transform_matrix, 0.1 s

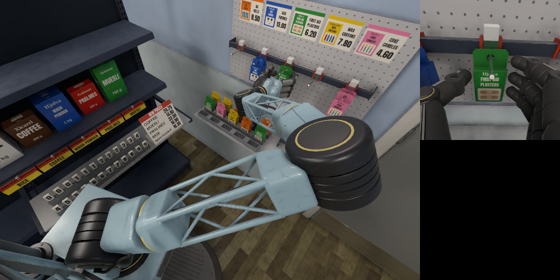R 872 -307 307, 91 -39 -12, -39 -92 -1, 62, tips 0 -44 176, 30 42 178, 0 42 178, -30 42 178. Base. Camera 43 -285 835, 57 24 -78, 35 -94 -4
matrix: 0.110 -0.389 0.915 0.872 -0.053 -0.921 -0.385 -0.307 0.992 -0.006 -0.122 0.307; gripper: 0.062; thumb: 0.000 -0.044 0.176; index: 0.030 0.042 0.178; middle: 0.000 0.042 0.178; ring: -0.030 0.042 0.178
base: 0.000 0.000 0.000

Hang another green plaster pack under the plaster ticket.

matrix: 0.110 -0.389 0.915 0.841 -0.053 -0.921 -0.386 -0.295 0.993 -0.007 -0.122 0.308; gripper: 0.063; index: 0.030 0.041 0.178; middle: 0.000 0.041 0.178
